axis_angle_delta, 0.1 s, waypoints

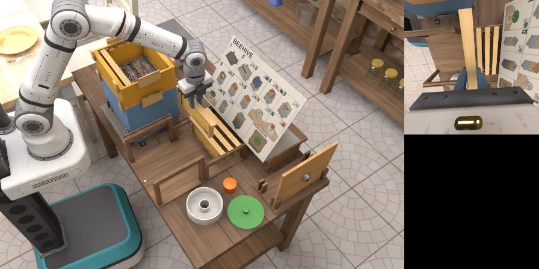R 583 -133 301, 0 0 -100, 99 14 0, 21. Base. Camera 226 -966 1288, 25 56 -79, 91 -42 0

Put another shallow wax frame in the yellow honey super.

position: -0.6 2.2 8.0; rotation: 1.00 0.05 -0.01 0.9; gripper: 1.0
base: 0.0 0.0 0.0
